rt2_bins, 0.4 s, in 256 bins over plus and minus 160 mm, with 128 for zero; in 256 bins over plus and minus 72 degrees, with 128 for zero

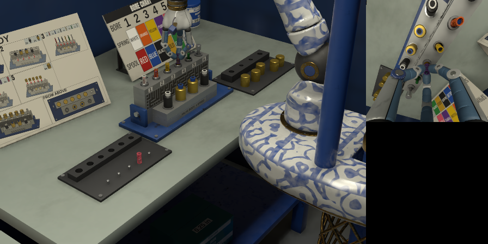R 524 -15 170, 0 0 -100, 100 1 0, 7, tips 0 -12 146, 10 6 146, -10 5 146. Base. Camera -531 1280 938, 54 -67 -52, -78 -62 -1

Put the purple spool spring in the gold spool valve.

0 129 128 121 128 128 128 255 128 128 128 128 128 128 128 128 128 128 128 128
